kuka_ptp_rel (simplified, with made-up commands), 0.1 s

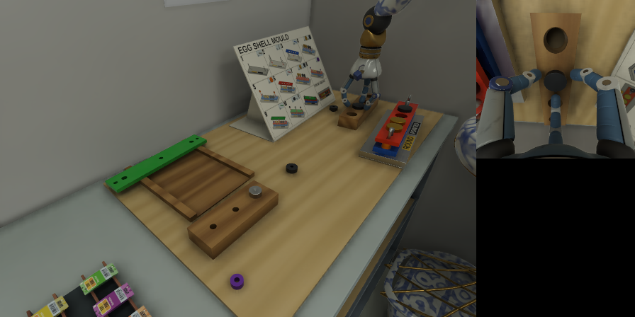R joints -12 37 -20 106 18 40 6, 516 -28 65, 0 0 -100, 92 -40 0, 53, tips 0 -34 147, 30 18 147, -29 17 147. Torso joints 549. Base. Camera 204 861 425, 60 -58 -55, -72 -69 -5

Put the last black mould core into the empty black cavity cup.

PTP_REL {A1 0.01, A2 0.10, A3 0.03, A4 -0.01, A5 0.03, A6 -0.08, A7 0.00}
GRIP(52.8)
